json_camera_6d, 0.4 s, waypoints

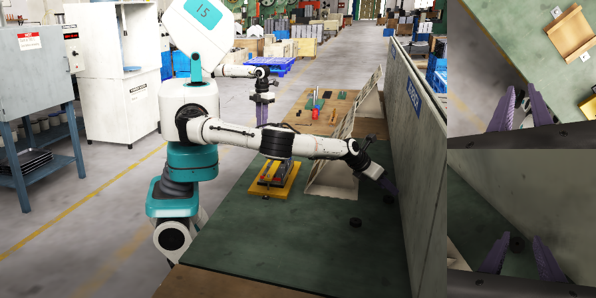R 571 134 1269, 72 52 46, 32 33 -89, 46. L 190 -122 1823, 3 93 36, 64 26 -72, 26. Base. Camera 668, -3 -93 -36
{"right": {"position": [0.571, 0.134, 1.269], "rotation": [0.613, -0.786, -0.072, 0.322, 0.332, -0.887], "gripper": 0.046}, "left": {"position": [0.190, -0.122, 1.823], "rotation": [0.769, -0.252, 0.588, 0.639, 0.259, -0.724], "gripper": 0.026}, "base": [0.000, 0.000, 0.000]}

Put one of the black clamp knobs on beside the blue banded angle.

{"right": {"position": [0.576, 0.132, 1.278], "rotation": [0.610, -0.789, -0.074, 0.323, 0.333, -0.886], "gripper": 0.046}, "left": {"position": [0.190, -0.122, 1.823], "rotation": [0.765, -0.252, 0.592, 0.643, 0.259, -0.721], "gripper": 0.026}, "base": [0.000, 0.000, 0.000]}
